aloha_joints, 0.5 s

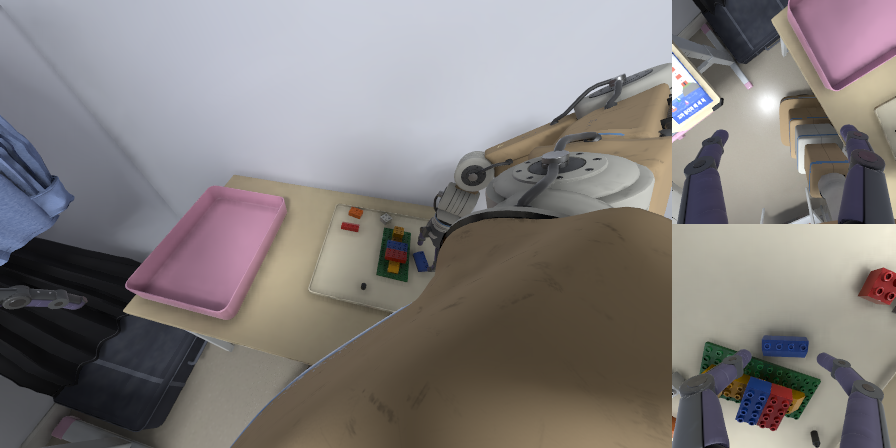R joints 58 99 -106 120 -44 -18 -36, 131 -505 795, 0 0 -100, -76 65 0, 77, tips 0 -47 146, 0 47 146. L joints 125 20 -108 94 -83 32 -110, 400 194 1090, 0 0 -100, 0 -100 0, 126, tips 0 75 146, 0 -74 147. Torso joints 527. Base. Head -45 51. Camera 72 -56 1391, 44 -44 -78, -71 -71 0
[2.186, 0.356, -1.888, 1.640, -1.444, 0.550, -1.912, 1.00, 0.000, 0.075, 0.146, 0.000, -0.074, 0.147, 1.009, 1.723, -1.847, 2.098, -0.763, -0.308, -0.631, 0.61, 0.000, -0.047, 0.146, 0.000, 0.047, 0.146, 0.527, 0.000, 0.000, 0.000, -0.784, 0.891]

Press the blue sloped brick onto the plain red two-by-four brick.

[2.186, 0.356, -1.888, 1.641, -1.444, 0.550, -1.912, 1.00, 0.000, 0.075, 0.146, 0.000, -0.074, 0.147, 0.956, 1.649, -1.911, 2.033, -0.636, -0.337, -0.654, 0.52, 0.000, -0.042, 0.146, 0.000, 0.041, 0.147, 0.527, 0.000, 0.000, 0.000, -0.784, 0.890]
